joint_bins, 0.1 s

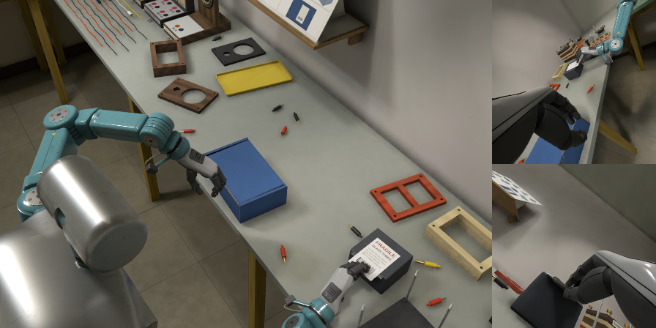R joints 86 43 -111 94 -52 -73 132, 693 -213 857, 93 5 -36, 36 2 93, 0, tips 15 40 125, 21 54 126, 4 55 126. L joints 97 63 -70 124 83 -64 17, 500 180 933, 4 -4 -100, -71 71 -6, 23, tips 15 -28 124, 21 -66 126, 4 -66 125. Torso joints 176. Base. Camera 38 -625 1969, 42 57 -71, 80 -60 -1

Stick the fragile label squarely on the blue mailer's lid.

130 132 129 136 130 128 124 0 129 134 126 128 125 127 128 126 127 128 128 128 128 128 128 128 62 128 128 128 128 128 128 128 128 128 128 128 128 128
